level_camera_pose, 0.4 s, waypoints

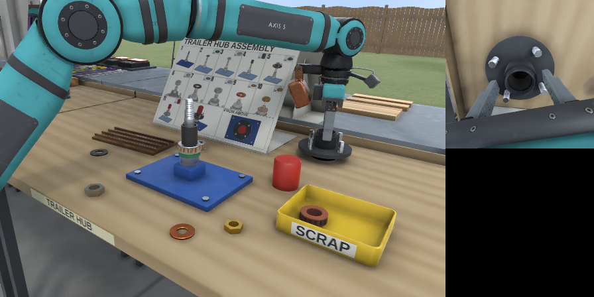R 270 255 814, 0 100 0, -27 0 -96, 74. Base. Camera 325, 1 36 93, 100 -3 0
R568564454500600500473500404074 B500500500

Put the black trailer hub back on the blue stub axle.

R568568453500600500473500404074
